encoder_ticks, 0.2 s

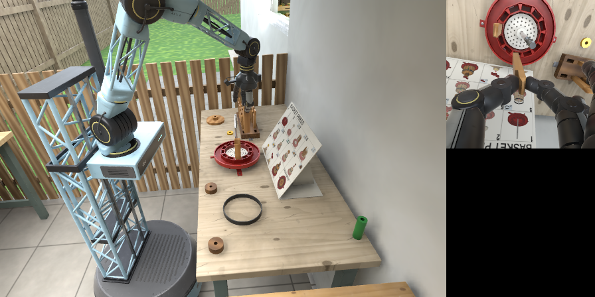R joints 20 26 57 110 -20 55 -63, 575 273 301, -2 8 -100, -33 94 8, 3, tips 0 -13 175, 30 95 176, 0 14 178, -30 95 177. Torso joints 508. Base. Camera 641 -891 829, -14 83 -54, 99 12 -6
2271,2338,2696,3300,1815,2679,1327,3,0,-13,175,30,95,176,0,14,178,-30,95,177,508,0,0,2048

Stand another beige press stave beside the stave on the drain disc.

2357,2341,2763,3310,1808,2715,1157,0,0,0,169,30,95,176,0,-9,167,-30,95,177,508,0,0,2048
